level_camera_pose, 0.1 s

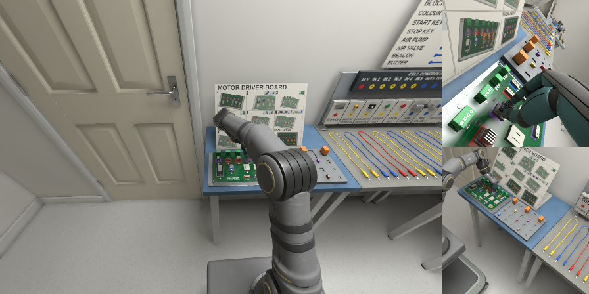R 120 496 503, 1 100 0, 100 -1 3, 1, tips 13 31 104, 13 50 105, 6 37 53. Base. Camera 550, 0 67 74, 100 0 0
R530624376501600500600499503001t500500500i500500500m500500500 B500500500

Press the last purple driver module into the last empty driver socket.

R530625376502600497600498499000t502511497i502490497
